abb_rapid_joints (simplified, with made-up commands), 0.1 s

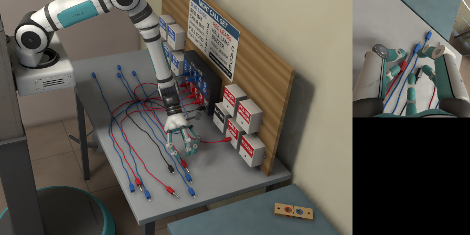R joints 23 57 106 85 -41 84, 496 -362 64, 0 -71 -70, -95 22 -22, 50, tips 0 -33 146, 31 -10 147, 19 27 147, -19 27 146, -32 -10 146. Torso joints 791. Base. Camera -97 -1507 1201, 35 72 -60, 92 -40 5
MoveAbsJ [22.9,56.9,106.1,85.0,-41.1,83.9], v10, fine, tool0;
g_MoveTo 50.0;
Set_thumb [0.0,-33.2,146.3];
Set_index [31.4,-10.4,146.8];
Set_middle [19.1,26.6,146.8];
Set_ring [-19.4,26.7,146.1];
Set_little [-31.5,-10.3,146.4];
Set_torso [790.9];
Set_base [0.0,0.0,0.0];

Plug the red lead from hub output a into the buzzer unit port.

MoveAbsJ [23.1,60.5,103.6,84.0,-41.3,85.5], v200, fine, tool0;
g_MoveTo 50.5;
Set_thumb [0.0,-32.5,147.1];
Set_index [31.2,-9.8,146.6];
Set_middle [19.6,26.7,147.1];
Set_ring [-19.4,26.6,146.2];
Set_little [-32.0,-10.2,146.5];
Set_base [0.2,0.0,0.0];
